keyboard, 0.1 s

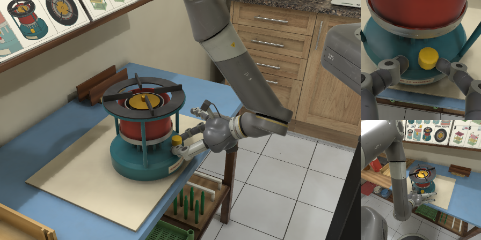R 2 632 826, -79 52 33, 37 -3 93, 39, tips 0 -30 176, 30 124 157, 0 32 179, -30 119 162. Base. Camera 716, 0 56 83, 100 0 0

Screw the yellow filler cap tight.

> d3 s3 x15 middle 0 -1 -1
